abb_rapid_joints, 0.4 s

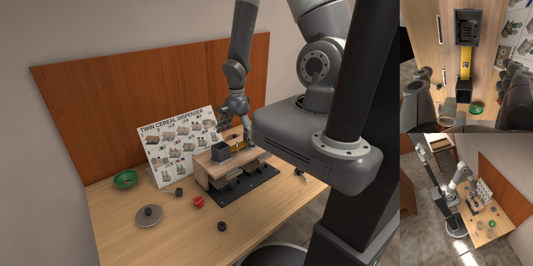R joints 5 28 5 141 -14 14 7, 388 0 235, -1 0 -100, 100 0 -1, 152, tips 0 -91 176, 30 89 178, 0 89 178, -30 89 178. Torso joints 920. Base. Camera -198 524 678, 76 -44 -48, -54 -84 -8
MoveAbsJ [4.9,27.8,5.0,141.0,-14.4,14.0,6.7], vmax, fine, tool0;
g_MoveTo 152.3;
Set_thumb [0.0,-90.7,176.1];
Set_index [30.3,89.1,178.2];
Set_middle [0.0,89.0,178.4];
Set_ring [-30.3,89.4,178.2];
Set_torso [920.3];
Set_base [0.0,0.0,0.0];

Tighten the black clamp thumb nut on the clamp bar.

MoveAbsJ [5.9,25.5,6.1,141.2,-14.5,16.5,5.4], vmax, fine, tool0;
g_MoveTo 123.7;
Set_thumb [0.0,-74.4,175.6];
Set_index [30.3,68.3,177.4];
Set_middle [0.0,69.8,177.8];
Set_ring [-30.3,68.7,177.5];
